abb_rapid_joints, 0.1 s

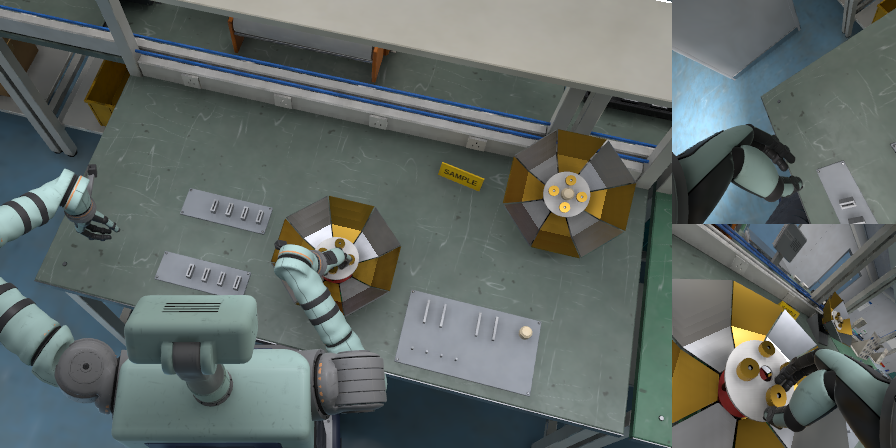R joints 12 6 -26 117 43 -165 149, 375 -191 111, 0 0 -100, 48 -88 0, 28, tips 11 19 104, 20 59 105, 5 60 106. L joints 96 80 -111 104 -97 78 -70, 429 321 217, -1 -60 -80, 15 -80 59, 16, tips 13 -25 105, 20 -54 105, 6 -54 106. Torso joints 335. Base. Camera -234 -222 1718, 41 1 -91, 0 -100 -1
T_ROB_R: MoveAbsJ [12.0,6.0,-26.3,117.0,43.5,-165.1,149.1], vmax, fine, tool0;
T_ROB_R: g_MoveTo 28.4;
T_ROB_R: Set_thumb [11.3,18.5,104.4];
T_ROB_R: Set_index [20.1,59.0,105.1];
T_ROB_R: Set_middle [5.2,60.0,105.9];
T_ROB_L: MoveAbsJ [96.1,79.7,-110.9,104.1,-97.0,78.2,-70.4], vmax, fine, tool0;
T_ROB_L: g_MoveTo 16.5;
T_ROB_L: Set_thumb [12.6,-24.9,104.7];
T_ROB_L: Set_index [20.3,-53.9,105.4];
T_ROB_L: Set_middle [5.6,-54.1,105.7];
Set_torso [335.0];
Set_base [0.0,0.0,0.0];

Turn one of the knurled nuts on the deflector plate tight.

T_ROB_R: MoveAbsJ [11.8,9.5,-28.2,118.9,41.7,-159.0,142.9], vmax, fine, tool0;
T_ROB_R: g_MoveTo 28.6;
T_ROB_R: Set_thumb [11.8,18.8,104.4];
T_ROB_R: Set_index [20.1,60.0,105.1];
T_ROB_R: Set_middle [5.2,60.0,104.9];
T_ROB_L: MoveAbsJ [96.0,79.6,-110.9,104.1,-97.0,78.1,-70.3], vmax, fine, tool0;
T_ROB_L: g_MoveTo 16.7;
T_ROB_L: Set_thumb [12.7,-24.7,104.7];
T_ROB_L: Set_index [20.2,-53.1,105.4];
T_ROB_L: Set_middle [5.5,-53.7,105.7];
Set_torso [335.9];
